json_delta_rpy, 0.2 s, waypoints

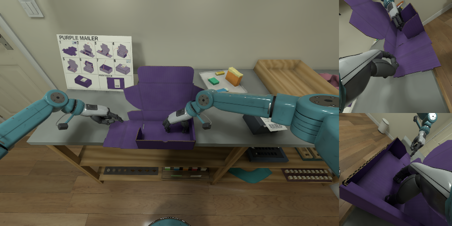R 509 -30 818, 1 0 -100, 10 99 0, 52, tips 15 13 125, 21 81 125, 4 81 125. L 543 291 824, 4 -9 -99, -41 91 -10, 0, tips 33 -78 95, 29 -110 121, 5 -40 64. Base. Head 0 49. Camera 150 0 1347, 66 0 -75, 0 -100 0

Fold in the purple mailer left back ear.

{"right": {"position": {"x": -1.2, "y": -1.0, "z": -6.4}, "rotation": {"roll": 0.4, "pitch": 0.2, "yaw": 0.2}, "grip": 0.54, "thumb": {"thumb_x": 1.0, "thumb_y": 1.0, "thumb_z": 0.0}, "index": {"index_x": 0.9, "index_y": 0.5, "index_z": -0.2}}, "left": {"position": {"x": 35.1, "y": -36.6, "z": 0.8}, "rotation": {"roll": 3.1, "pitch": 1.3, "yaw": 6.0}, "thumb": {"thumb_x": 0.0, "thumb_y": 0.0, "thumb_z": -0.1}, "middle": {"middle_x": 0.0, "middle_y": -0.4, "middle_z": 0.4}}, "base": {"forward": 0.3, "left": -0.1, "turn_left": 0.0}}
